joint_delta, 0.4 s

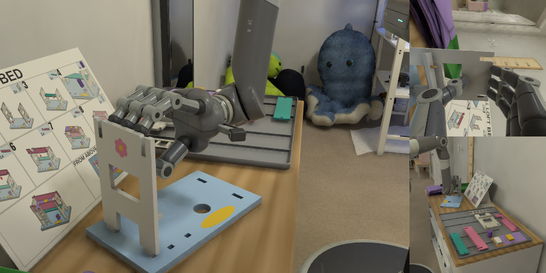R joints -27 71 3 101 119 98 152, 615 473 187, 51 86 0, 0 0 100, 44, tips 0 -34 175, 30 33 178, 0 33 178, -30 33 178. Torso joints 835. Base. Camera 415 998 429, 16 -91 -39, -98 -18 1

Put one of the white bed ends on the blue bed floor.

R502511501492497502498485t500523493i500488497m500488497r500488497
